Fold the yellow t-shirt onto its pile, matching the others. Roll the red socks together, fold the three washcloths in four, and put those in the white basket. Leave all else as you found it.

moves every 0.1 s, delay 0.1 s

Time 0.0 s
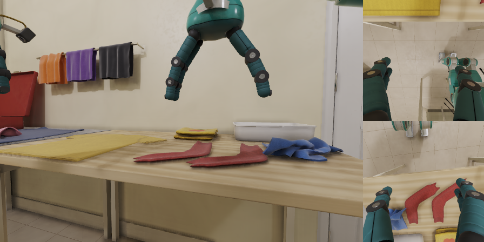C504 R516495317500600500406500534126t500425646i512574647m488574647e578467291 L418493317500600500594500466126t500575645i512426647m488426647e369468272 E520503

hold
R500498500 L500498500
R500493500e499494499 L500494500e500494500
R500487500e499488498 L500488500e499487498
R500482500501500500500e499482497 L500482499e499482498
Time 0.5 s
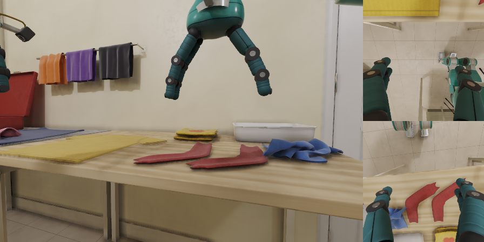C504 R516493317500600500406500534126t500425646i512574647m488574647e578467291 L418491317500600500594500467126t500575645i512426647m488426647e369468272 E520503

R500478499e498478497 L500477499501500500500e500480500
R500472499e497474496 L500473500e501478501
R500473500e497475496 L500474500e501478501
R500477500e497478496 L500477500e500479500
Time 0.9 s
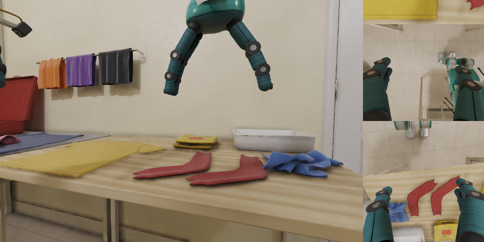C502 R512487314500600500406500534126t500425646i512574647m488574647e573461287 L414485314500600501594501467126t500575645i512426647m488426647e365463270 E520503

R500479500e498478496 L500479500e500479499
R499482500e498481496 L500482500e500482499
R500483500501500499500e498483496 L500483499e500484499
R500483500e498483496 L500483500501500500500e499485499
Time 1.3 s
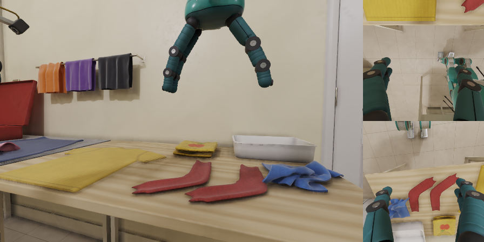C503 R511487311500600500406500534126t500425646i512574647m488574647e572461282 L414485311500600501594500466126t500575645i512426647m488426647e365463267 E520503

R500482499e498483495 L500483500e499484499
R500482499e498481494 L500482500e499482498
R500482500e498480493 L500482500e499480497
R500481500e498479492 L500481499e499478496
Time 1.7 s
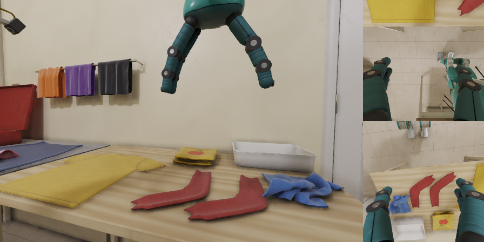C503 R512488312501600501406501534126t500425646i512574647m488574647e571462281 L414487313500600502594501466126t500575645i512426647m488426647e364465269 E520503

R499480499e497478491 L500480499501500499500e499476495
R499479499501500500500e496477490 L500479500e498474494
R500480500e496478488 L499480500500500500500e499471493
R500482500e495478487 L500481500e499467491
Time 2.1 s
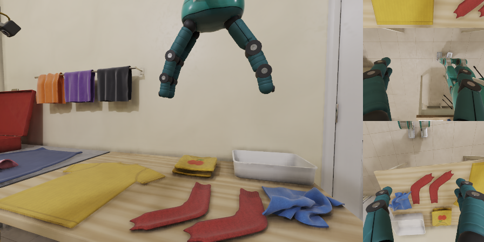C502 R512491309501600502406500534126t500425646i512574647m488574647e570465275 L414490308501600502594500467126t500575645i512426647m488426647e365467262 E520503

R500484500499500500500e493480486 L500483500e500465490
R501488501e492483485 L500487501499500500500e500464488
R501495502499500501500e492489485 L500493502499500500500e501463488
R501502502498500501500e494499491 L501499502499500501500
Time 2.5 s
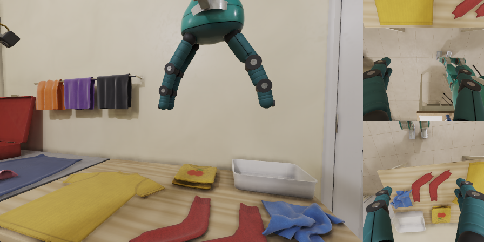C503 R512500311501600501406501534126t500425646i512574647m488574647e567471271 L414499311500600501594500466126t500575645i512426647m488426647e364467261 E520503

R500505501 L501502501
R500504501
hold
hold
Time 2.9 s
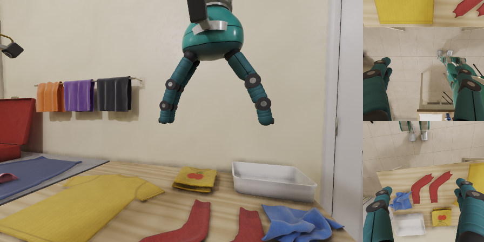C503 R511501309500600499406501534126t500425646i512574647m488574647e565471266 L413499309499600500594501466126t500575645i512426647m488426647e364459256 E520503

E500501
E500514
E500540
E500568
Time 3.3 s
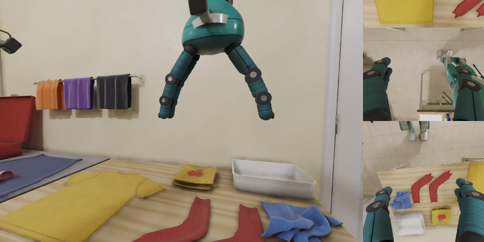C503 R511500309500600499406500534126t500425646i512574647m488574647e565470266 L413498309499600500594501466126t500575645i512426647m488426647e364459256 E520504

E500583
E500575
E500549
hold
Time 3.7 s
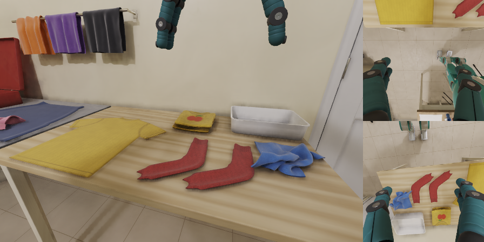C521 R507491310500600500406500534126t500425646i512574647m488574647e560461267 L409489309499600500594501467126t500575645i512426647m488426647e360450256 E520523

hold
hold
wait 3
E503498
E522490
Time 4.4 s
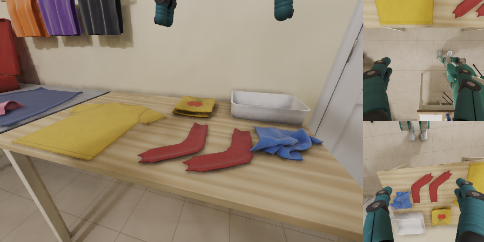C526 R515495309500600500406500534126t500425646i512574647m488574647e568465266 L417493310499600500594501466126t500575645i512426647m488426647e368454257 E520526

E551478
E579466
E590460
E579465
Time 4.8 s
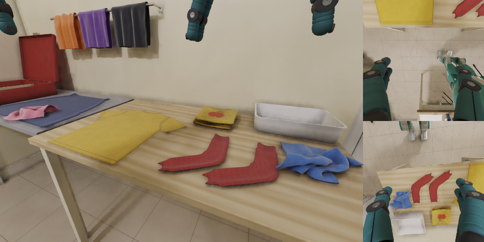C523 R521495309500600500411500546126t500425646i512574647m488574647e568465260 L424493321499600500589501454126t500575645i512426647m488426647e369454276 E530521

E550478
hold
hold
hold
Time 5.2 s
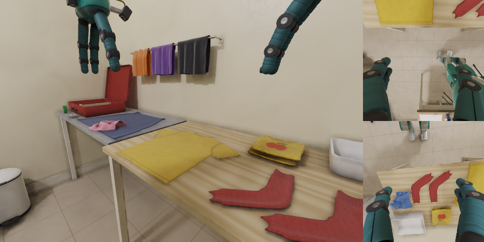C515 R544493298500600499429500570126t500425646i512574647m488574647e574463236 L455491339500600500571501430126t500575645i512426647m488426647e388452311 E545515

hold
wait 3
B500501500
B501504500
B502507500
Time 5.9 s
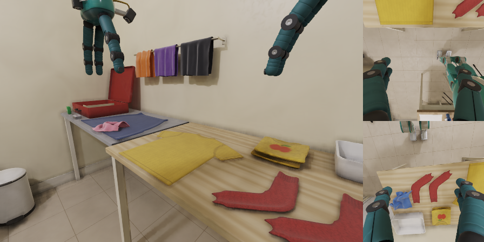C514 R545493297500600500430500571126t500425646i512574647m488574647e574463235 L456491339500600501570501429126t500575645i512426647m488426647e389452313 E546514

B503509501
B504512501
B504514501
B505517501
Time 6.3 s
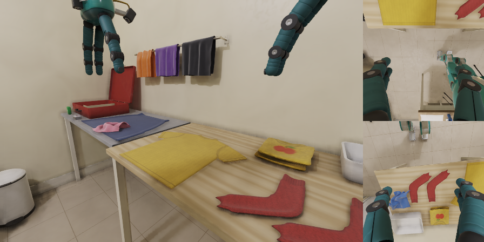C515 R546495296500600500431500572126t500425646i512574647m488574647e576465233 L458493339500600501570501428126t500575645i512426647m488426647e392454313 E546514

B506519501
B506521501
B507523502
B508525502
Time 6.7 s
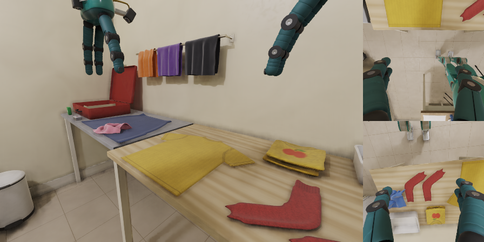C515 R545497298500600499430500572126t500425646i512574647m488574647e575467235 L457495340500600500570501429126t500575645i512426647m488426647e390456313 E546514

B508527502
B508529502
B509531502
B510532502
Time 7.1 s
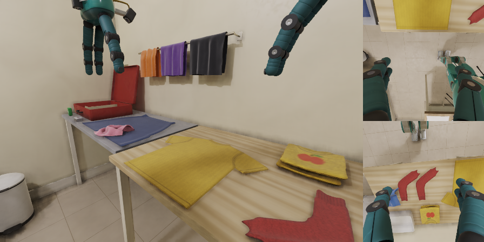C515 R546495297500600500430500571126t500425646i512574647m488574647e576465234 L457493339500600500570501429126t500575645i512426647m488426647e391454312 E546514

B510534502
B510535502
B511536502
B511537502
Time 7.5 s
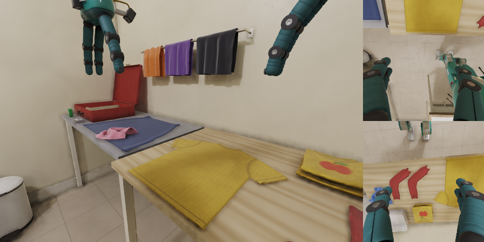C515 R543495299500600499430500572126t500425646i512574647m488574647e573465236 L455493342500600500570501429126t500575645i512426647m488426647e389454314 E546514

B511538503
B512539503
B512539502
B512539502
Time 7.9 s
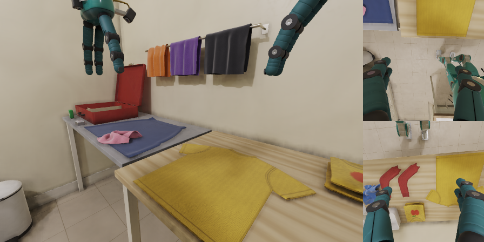C515 R543497300500600500431501572126t500425646i512574647m488574647e572467238 L455494342500600500570501428126t500575645i512426647m488426647e388456317 E546514

B512539503
B511539503
B511540502
B512539502
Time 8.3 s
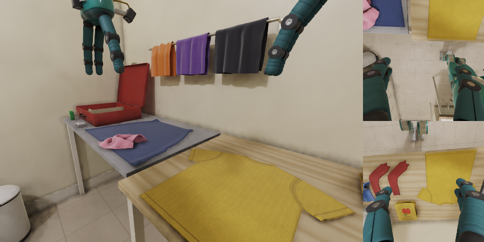C514 R544497300500600500430500571126t500425646i512574647m488574647e574467238 L456495342500600501570501429126t500575645i512426647m488426647e389456316 E546514

B512538503
B511538503
B511537502
B510535502
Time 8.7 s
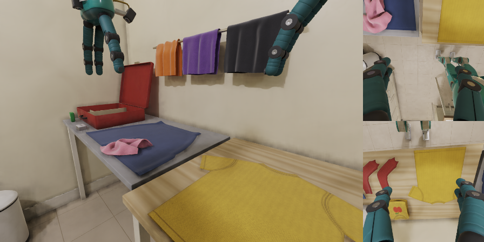C515 R544494300500600499431500573126t500425646i512574647m488574647e574464236 L457492344500600500569501428126t500575645i512426647m488426647e390453317 E546514

B510534502
B510533502
B510532502
B509530502
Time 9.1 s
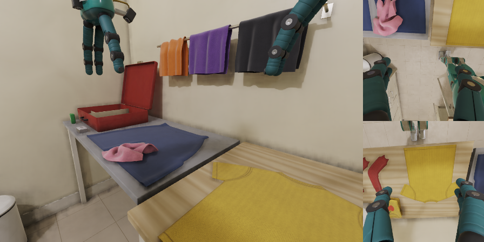C515 R546495296500600499431501572126t500425646i512574647m488574647e576465232 L458493340500600500569501428126t500575645i512426647m488426647e392454313 E546514

B508529502
B508526502
B507524502
B507522501
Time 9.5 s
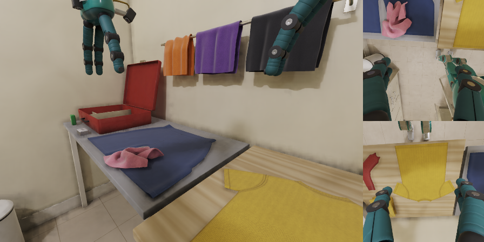C514 R543495296500600499430501572126t500425646i512574647m488574647e573465233 L455493338500600500570500429126t500575645i512426647m488426647e388454311 E546514

B506520501
B505518501
B504516501
B504513501
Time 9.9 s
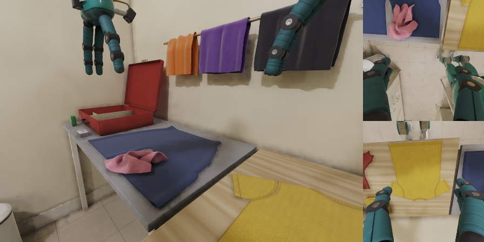C514 R547492299500600499430501572126t500425646i512574647m488574647e576462237 L459490341500600500570501429126t500575645i512426647m488426647e392451315 E546514

B503510501
B503508501
B502506500
hold
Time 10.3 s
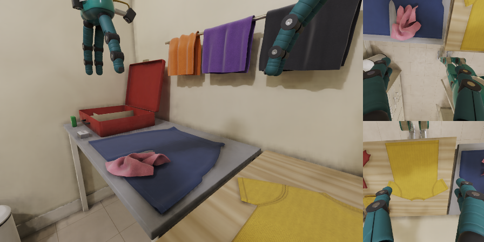C515 R545497296500600499430501572126t500425646i512574647m488574647e575467234 L457494339500600500570501429126t500575645i512426647m488426647e390456313 E546514

hold
hold
hold
hold
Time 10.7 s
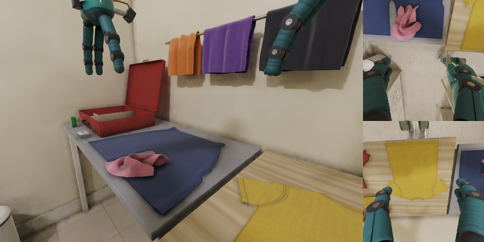C515 R546497296500600500430500572126t500425646i512574647m488574647e575467234 L458494338500600501570501429126t500575645i512426647m488426647e390456313 E546514

hold
E492504
E469517
E436536
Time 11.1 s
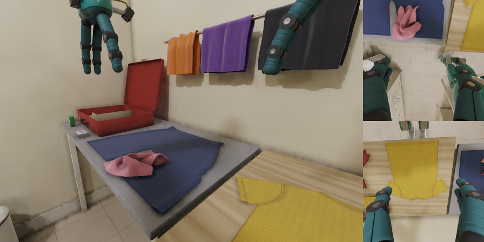C515 R545497296500600499430501571126t500425646i512574647m488574647e575467234 L457494338500600500570501429126t500575645i512426647m488426647e390456312 E545515

E403554
E382567
E376570
E388563
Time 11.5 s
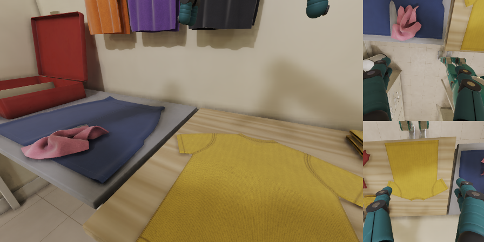C527 R520488311500600500410501543126t500425646i512574647m488574647e569458263 L423486320499600500590501457126t500575645i512426647m488426647e369447273 E521528

E415548
hold
hold
hold
